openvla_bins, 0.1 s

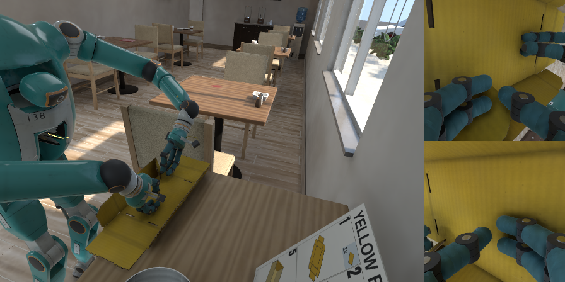R -173 176 756, 18 43 89, -31 88 -36, 4, tips 0 -11 146, 12 10 147, -12 10 146. L -159 97 847, -33 90 -28, -21 -36 -91, 5, tips 0 12 146, 12 -10 146, -12 -10 147. Base. Camera 553, 6 -87 -48

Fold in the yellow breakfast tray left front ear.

128 128 128 128 128 128 38 128 128 128 128 128 128 128 128 128 123 129 127 127 128 128 11 128 128 128 128 128 128 128 128 128 128 128 128
